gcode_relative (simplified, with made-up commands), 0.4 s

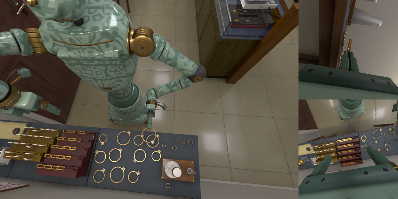R 392 -125 1182, 0 0 -100, 0 100 0, 110. L 370 272 879, 100 -4 -1, 1 0 100, 5. Base. Camera 534 307 1650, -40 -5 -92, -5 100 -4

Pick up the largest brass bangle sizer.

T2 G91 G1 X0.0 Y0.0 Z0.0 A0.0 B0.0 C0.0 S2.1
M100 (base) -5.8 41.5 -0.7
